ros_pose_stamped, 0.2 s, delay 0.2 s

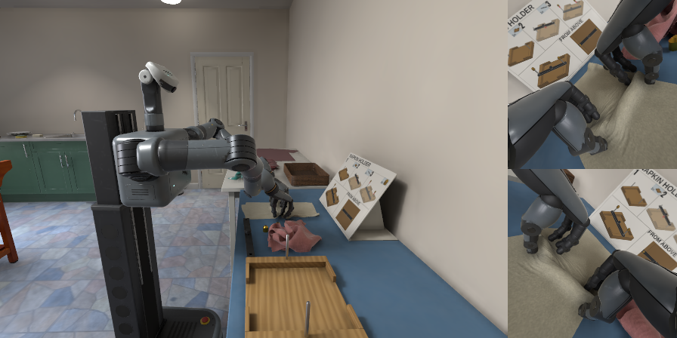R 522 187 17, 0 6 -100, 93 38 2, 28, tips 16 12 123, 24 50 125, 6 63 124, -13 48 121. L 516 300 16, 1 -5 -100, -96 27 -2, 34, tips 16 -7 123, 24 -55 124, 6 -59 124, -13 -47 121. Base. Camera 460 -875 502, -6 97 -25, 100 6 0
right_pose: {position: {x: 0.5221, y: 0.1868, z: 0.0167}, orientation: {x: -0.557, y: -0.830, z: -0.023, w: 0.018}}
right_gripper: {position: 0.0282}
right_thumb: {thumb_x: 0.0164, thumb_y: 0.0120, thumb_z: 0.1234}
right_index: {index_x: 0.0237, index_y: 0.0500, index_z: 0.1247}
right_middle: {middle_x: 0.0056, middle_y: 0.0633, middle_z: 0.1243}
right_ring: {ring_x: -0.0126, ring_y: 0.0480, ring_z: 0.1212}
left_pose: {position: {x: 0.5162, y: 0.2998, z: 0.0165}, orientation: {x: 0.604, y: -0.797, z: 0.022, w: 0.012}}
left_gripper: {position: 0.0337}
left_thumb: {thumb_x: 0.0161, thumb_y: -0.0072, thumb_z: 0.1230}
left_index: {index_x: 0.0242, index_y: -0.0554, index_z: 0.1243}
left_middle: {middle_x: 0.0056, middle_y: -0.0594, middle_z: 0.1242}
left_ring: {ring_x: -0.0126, ring_y: -0.0472, ring_z: 0.1209}
base: {forward: 0.0000, left: 0.0000, turn_left: 0.000}

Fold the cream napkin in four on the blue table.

right_pose: {position: {x: 0.5224, y: 0.1854, z: 0.0082}, orientation: {x: -0.559, y: -0.828, z: -0.020, w: 0.018}}
right_gripper: {position: 0.0000}
right_thumb: {thumb_x: 0.0198, thumb_y: 0.0544, thumb_z: 0.1125}
right_index: {index_x: 0.0226, index_y: 0.0302, index_z: 0.1149}
right_middle: {middle_x: 0.0056, middle_y: 0.0532, middle_z: 0.1204}
right_ring: {ring_x: -0.0129, ring_y: 0.0498, ring_z: 0.1211}
left_pose: {position: {x: 0.5155, y: 0.3036, z: 0.0083}, orientation: {x: 0.607, y: -0.795, z: 0.020, w: 0.015}}
left_gripper: {position: 0.0000}
left_thumb: {thumb_x: 0.0203, thumb_y: -0.0518, thumb_z: 0.1132}
left_index: {index_x: 0.0228, index_y: -0.0338, index_z: 0.1155}
left_middle: {middle_x: 0.0056, middle_y: -0.0495, middle_z: 0.1198}
left_ring: {ring_x: -0.0129, ring_y: -0.0495, ring_z: 0.1208}
